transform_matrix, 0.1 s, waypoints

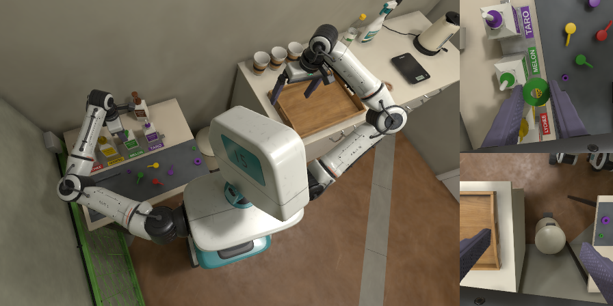R 360 -289 521, 0 0 -100, 0 100 0, 128. L 506 354 236, -1 0 -100, -99 -13 1, 36. Base. Camera -61 159 1231, 34 -22 -91, -29 -95 12
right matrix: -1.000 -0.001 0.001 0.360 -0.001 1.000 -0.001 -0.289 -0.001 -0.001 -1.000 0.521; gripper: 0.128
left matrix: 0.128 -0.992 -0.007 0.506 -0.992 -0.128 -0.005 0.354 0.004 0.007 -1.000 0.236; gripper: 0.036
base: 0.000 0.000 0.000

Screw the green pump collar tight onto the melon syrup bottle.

right matrix: -1.000 0.000 0.000 0.360 0.000 1.000 0.000 -0.289 0.000 0.000 -1.000 0.521
left matrix: 0.529 -0.849 0.000 0.555 -0.849 -0.529 0.002 0.355 -0.002 -0.001 -1.000 0.256; gripper: 0.029
